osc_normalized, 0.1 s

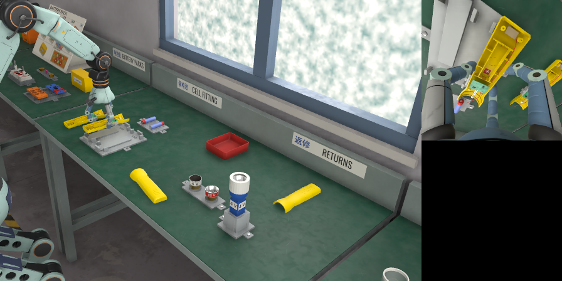R 428 107 61, -2 -2 -100, -21 98 -2, 52, tips 0 -38 146, 26 19 145, -26 18 145. Base. Camera 4 -1458 866, 44 75 -49, 87 -49 4

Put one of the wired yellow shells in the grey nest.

[-0.001, 0.008, -0.026, -0.014, 0.042, 0.014, 0.48, 0.000, 0.000, 0.000, 0.000, 0.000, 0.000, 0.000, 0.000, 0.000, 0.000, 0.000, 0.000]
